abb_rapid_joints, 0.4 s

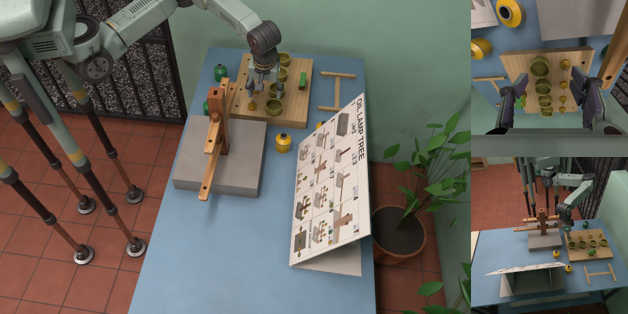R joints -34 104 87 99 84 98 50, 737 -105 157, 8 18 -98, -91 42 0, 76. Torso joints 618. Base. Camera 517 -952 1033, 8 57 -82, 98 -18 -4
MoveAbsJ [-33.7,104.2,87.3,98.5,84.1,97.9,50.2], vmax, fine, tool0;
g_MoveTo 75.9;
Set_torso [617.8];
Set_base [0.0,0.0,0.0];

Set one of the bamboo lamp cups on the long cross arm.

MoveAbsJ [-33.7,104.0,87.5,96.0,85.2,97.4,55.9], vmax, fine, tool0;
Set_base [0.0,0.1,0.0];
